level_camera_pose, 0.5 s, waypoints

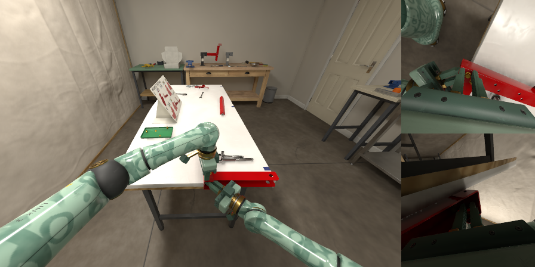R 35 493 349, -73 -1 69, -69 2 -73, 10. L 22 459 353, 1 100 0, -20 0 98, 17. Base. Head 0 35. Camera 530, 0 57 82, 100 0 0
R509623337427499569431502427010 L506615338501600500480500598017 B500500500 E500500

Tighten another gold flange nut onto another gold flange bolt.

R509623337427499569431502427000 L507615337501600500404500526017
